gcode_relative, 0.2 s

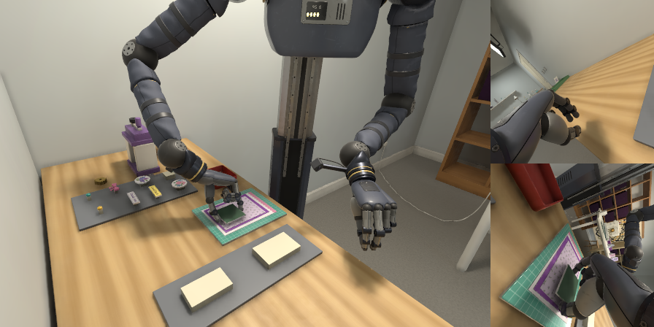R 285 -234 27, 38 33 -86, -61 79 2, 40, tips 15 9 124, 15 85 125, 6 43 68, -10 41 61, -22 40 55. L 444 72 74, 48 1 -88, -88 4 -48, 13, tips 15 -33 125, 24 -60 126, 6 -60 125, -10 -41 66, -21 -39 60. Base. Camera 883 -200 477, -89 1 -45, 0 100 2

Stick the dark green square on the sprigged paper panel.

T1 G91 G1 X0.0 Y0.0 Z0.0 A0.0 B0.0 C0.0 S25.2
T1 M100 (thumb) -0.7 -2.4 0.1
T1 M100 (index) -0.3 3.0 0.0
T2 G91 G1 X0.0 Y0.0 Z0.0 A0.0 B0.0 C0.0 S12.9
